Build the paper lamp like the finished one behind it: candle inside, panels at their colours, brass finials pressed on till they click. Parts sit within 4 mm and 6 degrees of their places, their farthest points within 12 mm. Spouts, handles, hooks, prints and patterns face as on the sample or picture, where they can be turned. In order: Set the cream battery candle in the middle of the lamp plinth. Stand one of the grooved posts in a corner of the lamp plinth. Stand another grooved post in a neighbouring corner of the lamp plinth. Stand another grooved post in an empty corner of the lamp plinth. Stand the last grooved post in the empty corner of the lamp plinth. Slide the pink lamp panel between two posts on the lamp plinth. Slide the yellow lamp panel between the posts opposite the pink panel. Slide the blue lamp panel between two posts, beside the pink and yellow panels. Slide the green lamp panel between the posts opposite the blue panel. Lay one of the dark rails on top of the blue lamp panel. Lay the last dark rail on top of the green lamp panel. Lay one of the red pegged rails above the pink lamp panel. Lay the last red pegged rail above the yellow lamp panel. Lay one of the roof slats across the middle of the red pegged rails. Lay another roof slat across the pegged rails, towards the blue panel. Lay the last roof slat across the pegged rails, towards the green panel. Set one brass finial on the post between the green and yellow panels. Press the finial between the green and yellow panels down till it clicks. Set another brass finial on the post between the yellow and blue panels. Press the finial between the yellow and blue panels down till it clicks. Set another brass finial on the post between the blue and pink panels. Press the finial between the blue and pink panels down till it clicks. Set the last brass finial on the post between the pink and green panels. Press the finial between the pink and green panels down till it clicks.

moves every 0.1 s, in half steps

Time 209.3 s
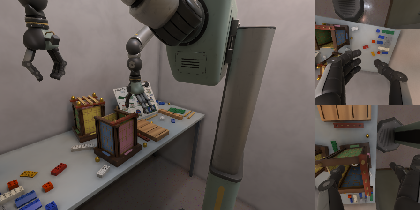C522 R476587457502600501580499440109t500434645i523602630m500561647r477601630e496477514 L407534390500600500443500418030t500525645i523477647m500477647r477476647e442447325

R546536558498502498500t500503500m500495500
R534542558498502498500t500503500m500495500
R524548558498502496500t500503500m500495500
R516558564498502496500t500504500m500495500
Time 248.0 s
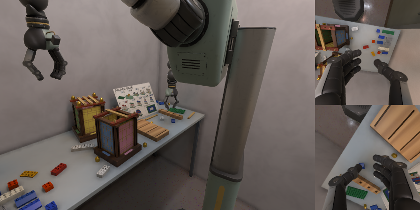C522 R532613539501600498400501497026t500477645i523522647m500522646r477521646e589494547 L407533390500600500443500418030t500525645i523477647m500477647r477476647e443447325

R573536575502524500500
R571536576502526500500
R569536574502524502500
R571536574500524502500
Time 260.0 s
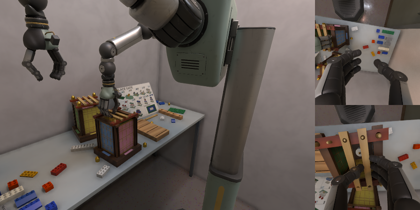C522 R442590446500600500438500422013t500483645i523513646m500514646r477515646e485485496 L407534390500600500443500418030t500525645i523477647m500477647r477476647e443447325

R504502502
hold
hold
R502500500t500504499i500498499
R502500498t500501500i500499500m500499500r500499500
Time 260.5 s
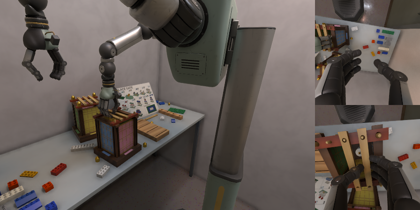C522 R442590445500600500438500421013t500482645i523513646m500514646r477515646e485485495 L407534390500600500443500418030t500525645i523477647m500477647r477476647e443447325

Rt500499500i500501500m500501500r500501500
R502498500
R502486500t500499500i500501500m500502500r500502500
R504468502500498500500t500501500m500501500r500501500
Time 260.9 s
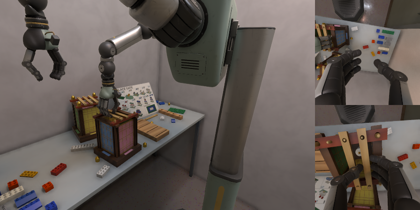C522 R442589445500600500438500421016t500481645i523514646m500515646r477516646e485485495 L407534390500600500443500418030t500525645i523477647m500477647r477476647e443447325

R504454506500494500500t500499500i500502500m500502500r500502500
R506448512500492500500t500496500i500507500m500505500r500505500
R510452520500490500500m500505500
R514460528500490500500
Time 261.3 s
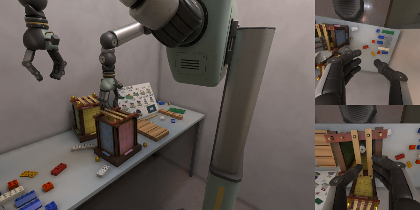C522 R443579448500600500443500418024t500478645i523519646m500519646r477520646e487478499 L407534389500600500443500418030t500525645i523477647m500477647r477476647e443447325

R516470538500490500500i500503500m500502500
R518480546500490500500
R522492558500486500500e526486544
R526500568500484500500e532484550
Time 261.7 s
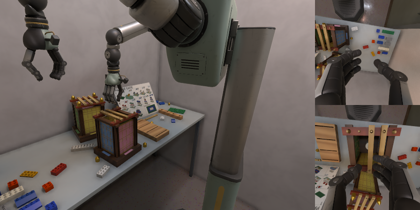C522 R447575459500600500451500413026t500477645i523521646m500521646r477521646e492474507 L407534390500600500443500418030t500525645i523477647m500477647r477476647e443447325

R531510578500480500500
R535518586500476500500
R537528592500474500500
R537534596500472500500
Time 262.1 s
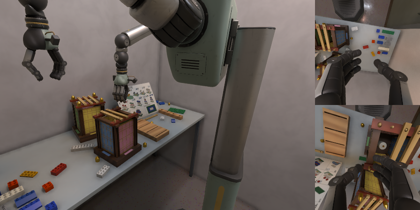C522 R454580478500600500468500405026t500477645i523522646m500521646r477521646e501473520 L407534390500600500443500418030t500525645i523477647m500477647r477476647e443447325

R539540596500470500500e548510554
R537542594500468500500e546506546
R537544594500468500500e544514542
R537548594500466500500e548528544
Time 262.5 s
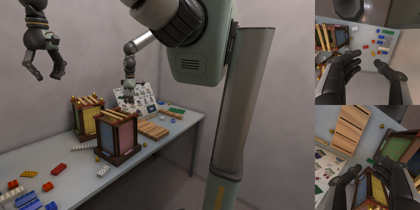C522 R462590499501600500491500400026t500477645i523522646m500521646r477521646e512476531 L407534390500600500443500418030t500525645i523477647m500477647r477476647e443447325

R535550592500466502500e552538544
R535550592500468502500e552546540
R537550590500468500500e548544534
R535550590500466500500e546546530
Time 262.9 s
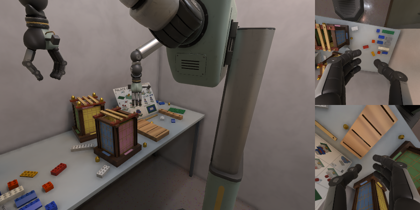C522 R469601518501600500516499401026t500477645i523522646m500521646r477521646e524484539 L407533390500600500443500418030t500525645i523477647m500477647r477476647e443447325

R537552590500466500500e542544524
R535552588502466502500e538542518
R535554588502466502500e532542514
R535554588500468500500e526538508
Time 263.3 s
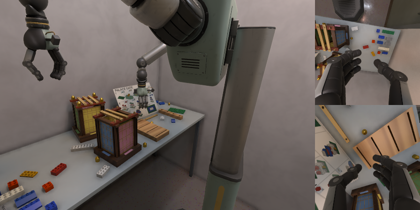C522 R476613538501600500540500408026t500477645i523522646m500521646r477521646e533493544 L407534390500600500443500418030t500525645i523477647m500477647r477476647e443447325

R537556588500470500500e524542506
R533554588500470502500
R535556584500470500500e508542496
R535556586500472500500
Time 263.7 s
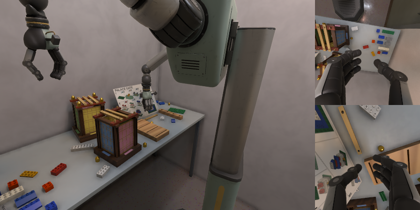C522 R484626557501600499559499420026t500477645i523522646m500521646r477521646e537502545 L407533390500600500443500418030t500525645i523477647m500477647r477476647e443447325

R535562584500474502500
R531562578502476502500e484558480
R526558566502480500500e480560472
R524552552500484500500
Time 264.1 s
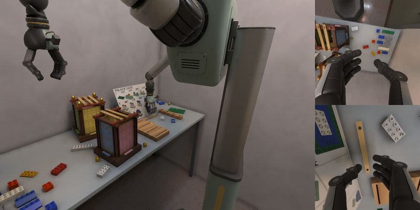C522 R490639573501600499572499431026t500477645i523522646m500521646r477521646e535513541 L407534390500600500443500418030t500525645i523477647m500477647r477476647e443447325

R516542536502488502500
R508528520502492502500
R504514506
hold
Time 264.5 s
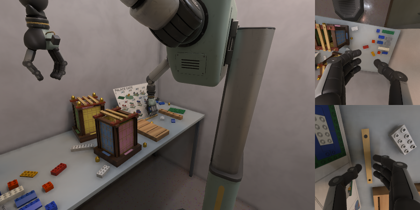C522 R491644578500600500576500435026t500477645i523522646m500521646r477521646e531521536 L407534390500600500443500418030t500525645i523477647m500477647r477476647e443447325

hold
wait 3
R502498496
hold
hold
